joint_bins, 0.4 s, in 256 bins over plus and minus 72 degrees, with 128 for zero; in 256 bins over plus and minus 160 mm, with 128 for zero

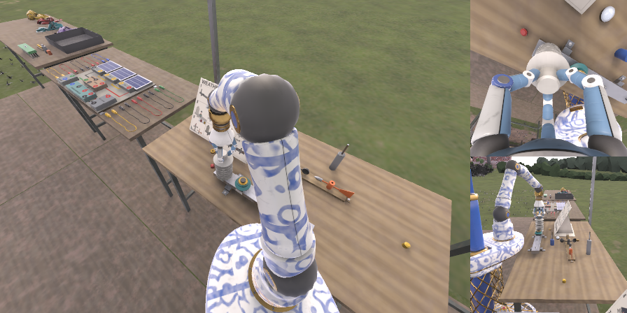R joints -16 22 -11 104 6 54 146, 498 60 180, 0 1 -100, -80 -60 0, 30, tips 0 -24 146, 20 11 145, -21 10 146. Torso joints 586. Base. Head -14 50. Camera 14 133 756, 62 -16 -77, -25 -97 0

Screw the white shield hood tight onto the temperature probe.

101 132 94 129 145 130 170 28 128 128 128 128 129 129 128 128 128 128 128 128 128 128 128
